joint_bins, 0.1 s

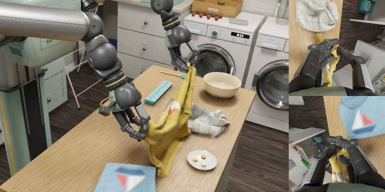R joints 128 48 -124 111 -60 -8 -30, 636 -263 195, 55 1 -83, -83 0 -55, 0, tips 0 8 141, 23 -14 139, 0 20 152, -23 -14 139. L joints 137 17 -124 103 -59 6 -6, 640 86 265, 55 1 -84, 84 0 55, 1, tips 0 6 142, 23 -4 144, 0 -13 147, -23 -6 144. Torso joints 742. Base. Camera 926 -889 708, -37 79 -50, 89 45 6

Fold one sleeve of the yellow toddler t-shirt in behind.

126 132 127 136 127 123 131 0 128 128 128 128 128 128 128 128 128 128 128 128 126 129 129 135 128 125 133 0 128 128 128 128 128 128 128 128 128 128 128 128 128 128 128 128
